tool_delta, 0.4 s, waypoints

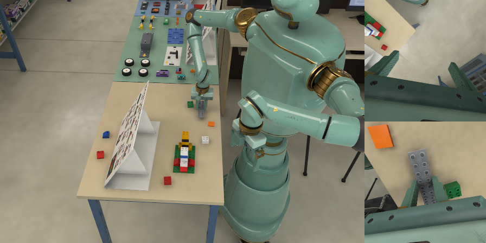R 105 1187 1313, 0 100 1, -100 0 6, 31. L 204 838 701, 0 100 0, 47 0 -88, 110. Base. Camera 1213, 0 70 71, 100 0 0

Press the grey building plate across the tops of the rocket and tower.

R618514416500500500489 L500500500 B500500500
